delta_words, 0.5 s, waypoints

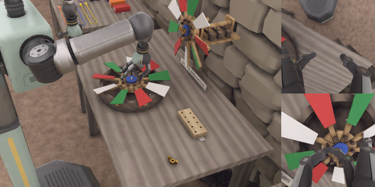R 3 930 1274, -7 100 0, -100 -7 -4, 0, tips 0 -7 143, 23 94 137, 0 4 145, -23 96 135. L -352 908 1502, 4 100 -5, -70 6 71, 65, tips 0 42 145, 23 -103 129, 0 -41 146, -23 -102 129. Base. Camera 1049, 0 63 77, 100 -1 0

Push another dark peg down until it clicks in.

R left 1 down 19 tipaway 0t500512494i500493504m500480489r500487509 L near 1 tipaway 0 open 1t500500500i500500500m500500500r500500500 B500500500
